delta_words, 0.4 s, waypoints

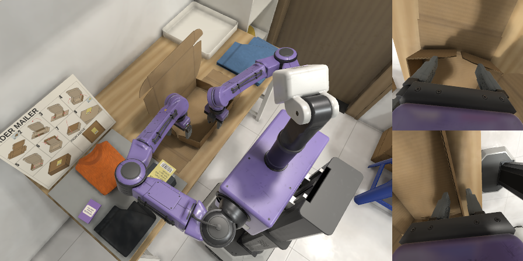R 75 1026 568, -1 100 0, 80 1 -61, 40. L -88 1030 534, -1 100 0, -81 -1 58, 91. Base. Camera 1867, -1 89 46, 100 1 0

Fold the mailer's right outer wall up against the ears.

R right 35 up 48 away 71 tipnear 1 cw 24 open 10 L left 3 down 14 away 2 tipright 1 open 3
